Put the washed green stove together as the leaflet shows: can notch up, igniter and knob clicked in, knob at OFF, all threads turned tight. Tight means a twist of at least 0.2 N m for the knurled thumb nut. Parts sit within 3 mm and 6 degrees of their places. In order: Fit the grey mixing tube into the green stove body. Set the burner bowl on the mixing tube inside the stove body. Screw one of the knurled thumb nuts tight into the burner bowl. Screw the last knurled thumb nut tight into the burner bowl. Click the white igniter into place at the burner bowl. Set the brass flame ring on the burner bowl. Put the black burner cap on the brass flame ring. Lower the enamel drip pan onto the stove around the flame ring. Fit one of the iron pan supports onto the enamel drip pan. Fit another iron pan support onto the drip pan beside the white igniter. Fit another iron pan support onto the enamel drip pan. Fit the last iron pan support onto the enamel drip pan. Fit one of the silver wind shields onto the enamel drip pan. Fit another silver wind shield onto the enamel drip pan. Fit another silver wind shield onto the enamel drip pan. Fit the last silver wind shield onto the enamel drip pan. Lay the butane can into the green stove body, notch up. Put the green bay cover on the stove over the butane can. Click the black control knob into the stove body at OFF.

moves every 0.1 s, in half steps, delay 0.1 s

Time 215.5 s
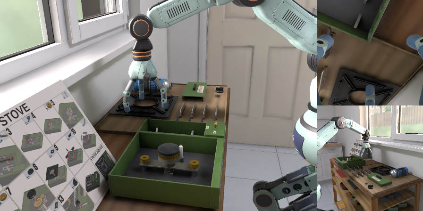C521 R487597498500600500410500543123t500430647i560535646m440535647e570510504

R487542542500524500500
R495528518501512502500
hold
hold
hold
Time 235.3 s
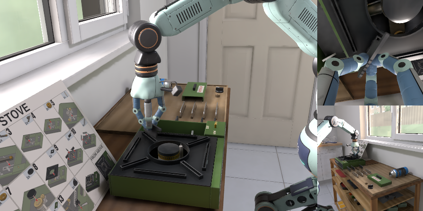C521 R493595450501600501414501449000t500490646i506504645m496505645e572503472

hold
R499500498500502500500
R498502496
R498504496499504498500
R498504496
R497506499500502500500
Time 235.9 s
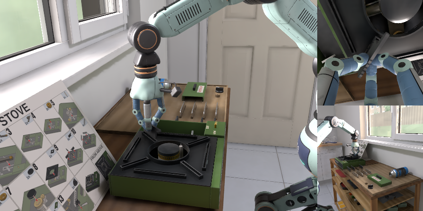C521 R493596449502600500413502451000t500490646i506504645m496505645e571504471

R500508500
R500510500
R500508500
R500508500
R500510500
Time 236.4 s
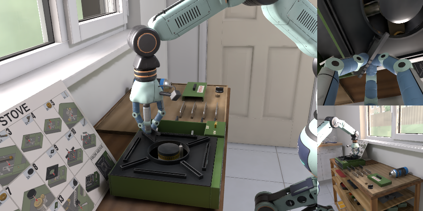C521 R493598449501600500413501451000t500490646i506504645m496505645e571504471

R500510500
R500508500
R500504500
hold
R500504500
hold
R500500500
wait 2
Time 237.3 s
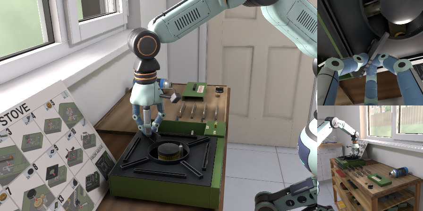C521 R493600449501600500413501451000t500490646i506504645m496505645e570505471

hold
Rt500522487i476485480m524484479
R500502500t500510495i489493493m511493493
R500504500t500499500i501500500m499500500
Rt500497500i503501500m497501500
Rt500496500i505502500m495502500
Rt500487499i512506500m485506500
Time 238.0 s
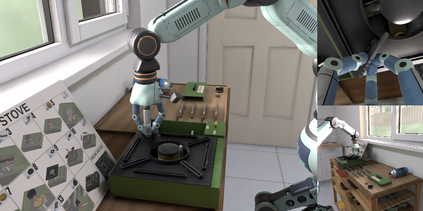C521 R493600449501600500413501451005t500487647i509506646m494506645e570505471

Rt500486500i512506501m484507501
Rt500492500m488505501
Rt500499501m495502501
Rt500502500i501501500
hold
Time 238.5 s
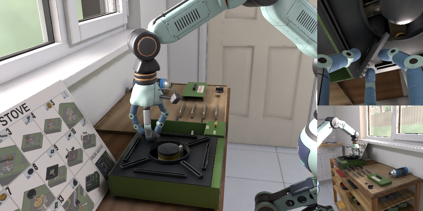C521 R493600449501600500413501451033t500475647i521512647m479512646e570505471

hold
R500498500
hold
R500496500
R500490500
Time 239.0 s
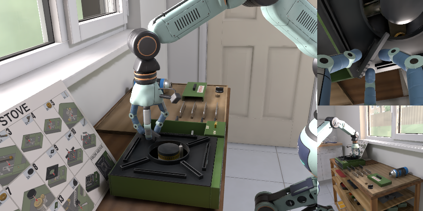C521 R493600449501600500413501451032t500476646i521512646m479512647e570505471

R500484500
R502470504500502500500
R505456511500504500500
R517462543500514500500
R532478580500526500500
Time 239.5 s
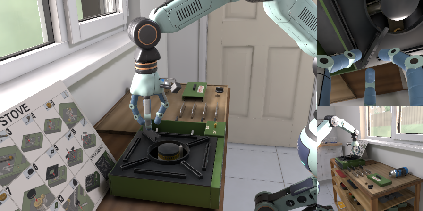C521 R494592451501600500411501454032t500476646i521512646m479512647e572502472

R542488600500538500500
R545494605500546500500
R545500605501548502500
R543502606501550502500
R543506606500548500500
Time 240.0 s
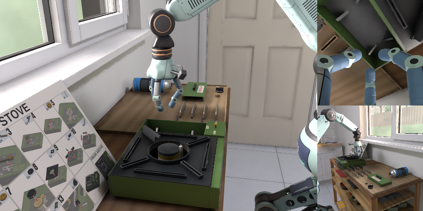C521 R506590482500600500400500496032t500476646i521512646m479512647e585490486

R542514604500544500500
R534540584500534500500
R524568553500520500500
R511576528502508499500
R503570510
